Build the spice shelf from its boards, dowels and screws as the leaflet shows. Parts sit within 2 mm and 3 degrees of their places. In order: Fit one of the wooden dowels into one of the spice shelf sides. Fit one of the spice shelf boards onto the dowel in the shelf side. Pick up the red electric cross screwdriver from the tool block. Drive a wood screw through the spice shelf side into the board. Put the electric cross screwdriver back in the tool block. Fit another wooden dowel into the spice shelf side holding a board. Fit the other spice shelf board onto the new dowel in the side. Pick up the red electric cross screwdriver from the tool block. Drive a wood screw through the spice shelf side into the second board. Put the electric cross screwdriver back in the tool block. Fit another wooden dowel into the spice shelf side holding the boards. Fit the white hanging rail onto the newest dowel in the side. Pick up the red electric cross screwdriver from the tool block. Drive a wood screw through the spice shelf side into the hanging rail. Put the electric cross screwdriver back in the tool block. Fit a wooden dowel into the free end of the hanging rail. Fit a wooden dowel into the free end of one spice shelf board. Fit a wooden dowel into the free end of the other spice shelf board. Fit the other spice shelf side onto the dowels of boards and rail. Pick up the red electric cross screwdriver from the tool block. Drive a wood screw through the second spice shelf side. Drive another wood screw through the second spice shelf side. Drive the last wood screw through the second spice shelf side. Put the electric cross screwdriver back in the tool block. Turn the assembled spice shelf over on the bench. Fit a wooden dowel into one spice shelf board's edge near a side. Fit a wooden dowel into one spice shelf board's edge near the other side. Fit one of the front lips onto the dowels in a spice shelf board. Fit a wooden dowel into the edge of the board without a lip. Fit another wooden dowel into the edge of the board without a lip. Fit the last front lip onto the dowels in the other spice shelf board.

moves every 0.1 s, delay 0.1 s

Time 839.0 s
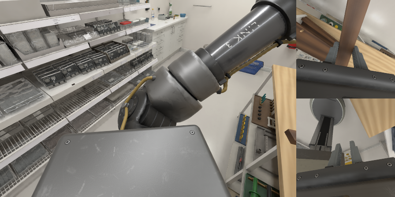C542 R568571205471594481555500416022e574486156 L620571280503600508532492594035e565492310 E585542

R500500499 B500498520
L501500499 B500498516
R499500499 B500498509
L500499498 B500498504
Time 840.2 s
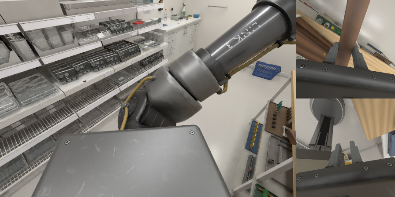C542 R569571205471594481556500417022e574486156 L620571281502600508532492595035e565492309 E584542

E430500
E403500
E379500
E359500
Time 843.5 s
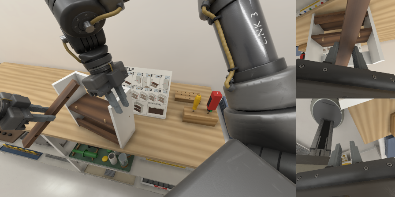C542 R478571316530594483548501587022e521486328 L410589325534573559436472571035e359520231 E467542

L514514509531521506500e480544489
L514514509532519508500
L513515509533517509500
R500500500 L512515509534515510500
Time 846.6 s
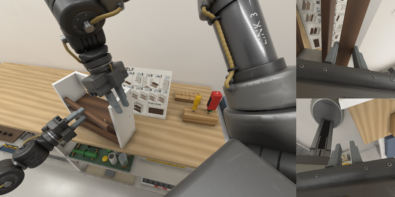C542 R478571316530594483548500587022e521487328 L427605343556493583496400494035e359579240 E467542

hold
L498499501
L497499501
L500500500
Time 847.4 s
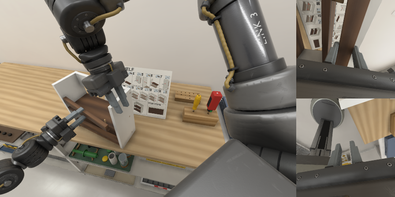C542 R478571316530594483548500587022e521487328 L427605343556493583496400494035e359579239 E467542

L500499500
L500499500500499500500
L501499501500498500500
L501499502500497500500
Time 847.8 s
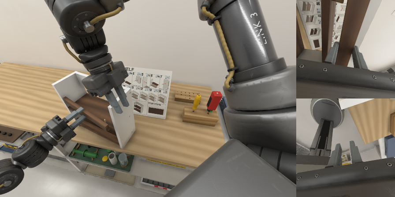C542 R478571316530594483548500587022e521487328 L427605343555493583496400494035e359579239 E467542

L502499505500495500500
L503499506500494500500
L503499507500494501500
L503499506500494501500
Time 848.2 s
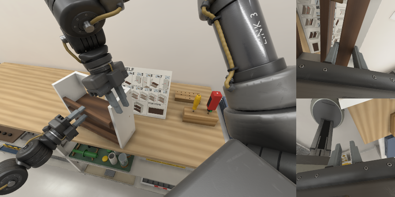C542 R478571316530594483548500587022e521487328 L427605345549493587497400494035e359580241 E467542

L503500506500495500500
L502500505500496500500
L502500504500497500500
hold
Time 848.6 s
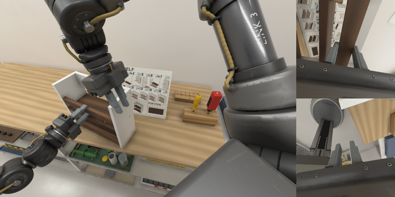C542 R478571316530594483548500587022e521487328 L429605348543494590498400494035e361582243 E467542

hold
hold
L500500500501500500500
L500500499
L500501499501500499500
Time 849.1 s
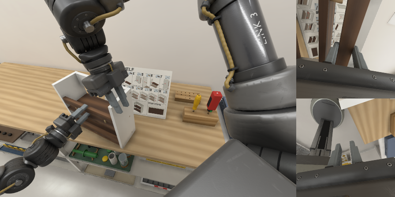C542 R478571316530594483548500587022e521487328 L429605348543493590498400493035e362583243 E467542

L501502499
L501504499
L501505499
L500506499500501500500
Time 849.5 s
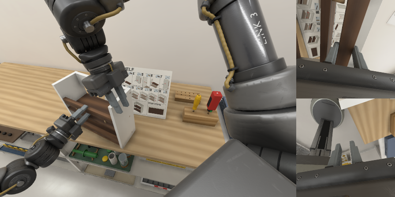C542 R478571316530594483548500587022e521487328 L429606348543492590497400493035e362584243 E467542

L501506500
L501508500
L501508499
L501508499
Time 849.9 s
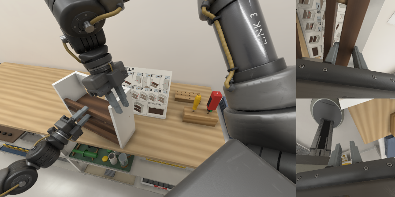C542 R478571316530594483548500587022e521487328 L429607348544492590497400492035e363586243 E467542

L501508500
hold
hold
hold
R494496506501501501478 L501506499
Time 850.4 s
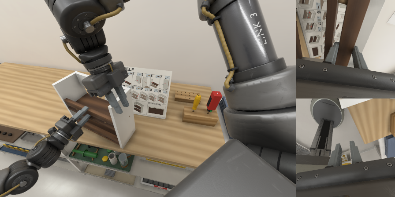C542 R478571316530594483548500587022e521487328 L429608348544492590497400492035e363586243 E467542

R486492512502503502500 L501505499499499501510
R471492522505506505500 L501503499500499501506
R459496530507509507500 L500501499
R455509534507510508500 L500498500500500500500
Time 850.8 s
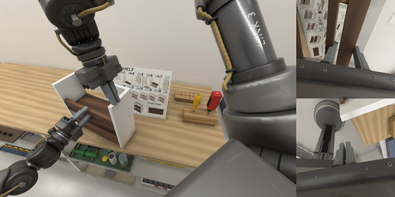C542 R470569322524596486554499584000e518486326 L429608348543492590497400493041e362586243 E467542

R456523533507510508500
R462537528507510508500 L500498501
R469547523507510508500
R477555517507511509500 L499499498
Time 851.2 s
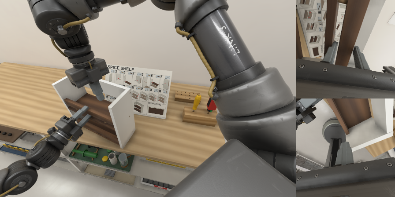C542 R454579334513599492565498576000e508494328 L429608348543493590497400493041e363585243 E467542

R483557513506510510500e499534527 L498500495
R489546507505508508500e501527521 L496500490e495497494
R494531503503505506500e501519514 L494499485e493495490
R497515500502503503500 L491495481500500503500
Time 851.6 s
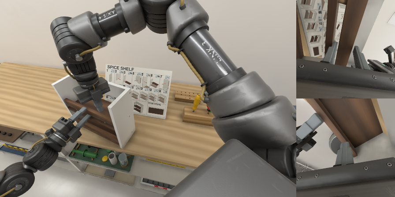C542 R447599338502600499574500567000e506507337 L428607345543493590497400493041e361585241 E467542

L490493481499500507460
L491489488497499514500
L493487496494499522500
L496485504492501530500
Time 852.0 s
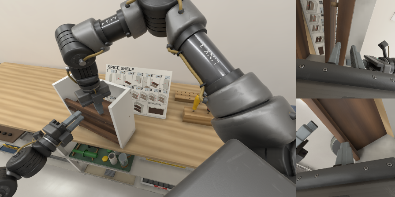C542 R447601339500600500576500566000e506509339 L424604339543501590511401496018e357578236 E467542

L496484509491503534500e497428514
L495484511490505536500
R501500500 L493484511489506536500
L492486511489508534500
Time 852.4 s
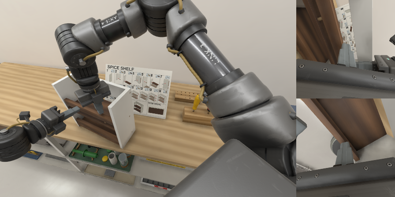C542 R447601339500600500575500566000e506509339 L421597343538536585560421506000e357544241 E467542

L492489512488510532500e528433522
L491493515487512532500e536439526
L489496518487514533500e538453528
L488502518486517532500e538469530
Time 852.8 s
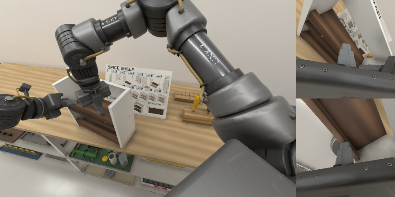C542 R447601339500600500575500566000e506509339 L418594348530561574587451505000e365525248 E467542

L488507517485519529500
L489512515485518526500
L490513513486517523500e540494533
L493511509488514517500e531501526
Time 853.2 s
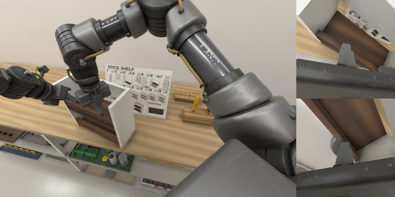C542 R447601339500600500575500566000e506509339 L412598355516585550598491484000e385515264 E467542

L496508506492510511500e521504519
L498504503496506506500e511503510
hold
hold
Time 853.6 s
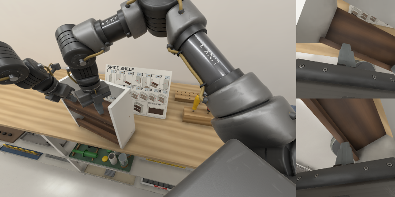C542 R447601339500600500575500566000e506509339 L411600357511590542597500474000e391516269 E467542

hold
L500500500
R500501500 L500501500
R500502500 L500502500
R499504499 L500504500
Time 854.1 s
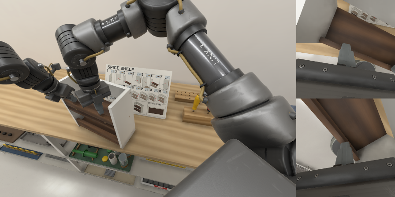C542 R447602339500600500575500566000e506509339 L411600357511590542597500475000e391516269 E467542

R499506498 L500506501
R500509498 L500508501
R500511499 L500510501
R500514500 L500512501
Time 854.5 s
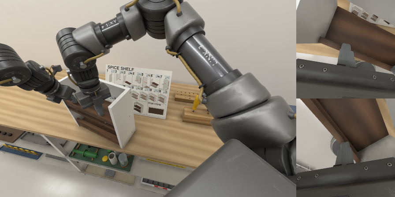C542 R446604338500600500576500566000e505511340 L411603357511590542597500475000e390518270 E467542

R500518500 L500516501
R500521500499499500500 L500519501499500500500
R500525500 L500521501
R500525500 L500524502e497517505
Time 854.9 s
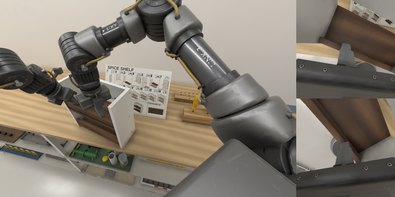C542 R446606339499600501575501566000e504513342 L411605358510589544597501475000e389520272 E467542

R500524500 L500526502e496520506
L500527502e497519505
L500526502
R500521500 L500526502
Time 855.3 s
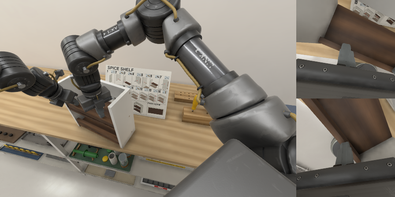C542 R446608340498600501575500566000e504514343 L410607359510589545597502475000e387523273 E467542

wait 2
R500523501
R500524502
R500525502
R500526502
hold
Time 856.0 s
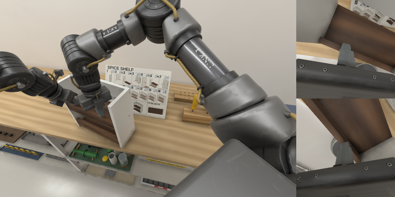C541 R445607341498600501575501566000e503514344 L410606360510588546597502475000e387523273 E467542

hold
R500523502 L501523502
R500520502 L501520502
R500514501 L501515501
R500508501 L500508501
R500501500 L500501500
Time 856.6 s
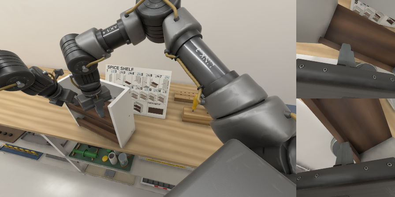C542 R446607339499600500575500566000e504513342 L411606358510589544597501475000e388522271 E467542

R500493500 L500494498
R501481497500500500500 L499483493
R502471492 L498474485
R504467478 L498472472
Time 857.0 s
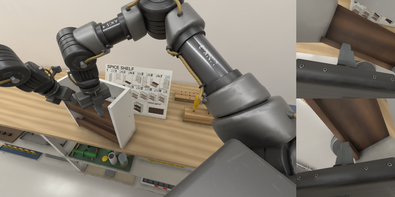C542 R447602337500600499575501566000e506511339 L411602355511590542597500475000e389519268 E467542

R505467464e506474487 L498475462
R507468452e505473484 L497479454
R508469445e504474482 L497482450500500500540
R509470441 L498484448500500500540
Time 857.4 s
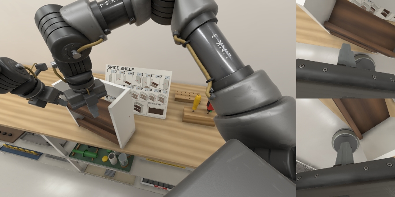C542 R449589323499600500575501566000e508501335 L410592340511590543597500475000e382510257 E467542

R509469440500500500540 L499484450499500500540
R509470443500500500540 L499484451499500500540
R508472445499500499540 L498485453499500500540e486485460
R508472446499500499540 L498488462499500500526e490488467
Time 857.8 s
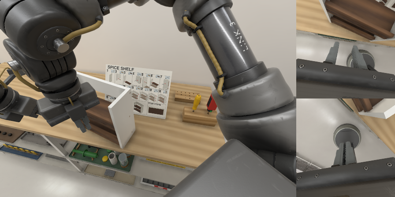C542 R452576300499600501575500566010e509492327 L409585320510590543597501475041e373503241 E467542

R507473447499500500540 L499493474e494492478
R506479458499500500528 L500497487e497496489
R505486472 Le499499496
R503493486
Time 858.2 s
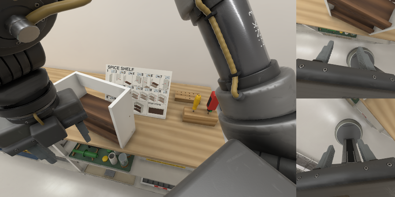C542 R456566280499600500575500566060e508484316 L409582311510590542597501475060e371500232 E467542

hold
hold
L500500500
hold
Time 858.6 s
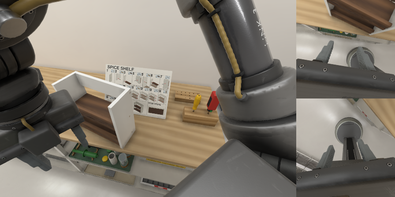C542 R456565278499600500575501566060e508483315 L409582311510590542597500475060e371499231 E467542

hold
hold
hold
hold
hold
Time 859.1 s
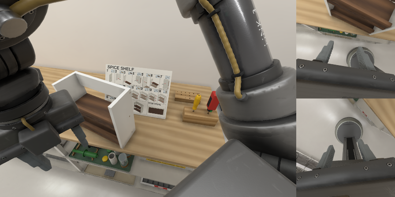C542 R456565278499600500575501566060e508483315 L409582311510590542597500475060e371499231 E467542

hold
hold
hold
hold
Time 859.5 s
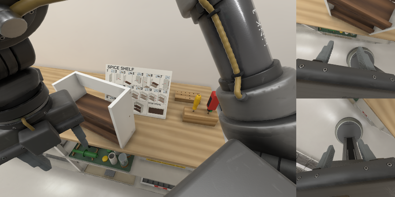C542 R456565278499600500575501566060e508483315 L409582311510590542597500475060e371499231 E467542

hold
hold
hold
hold
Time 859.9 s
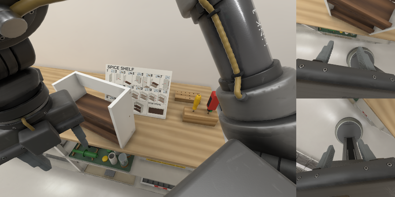C542 R456565278499600500575501566060e508483315 L409582311510590542597500475060e371499231 E467542

done
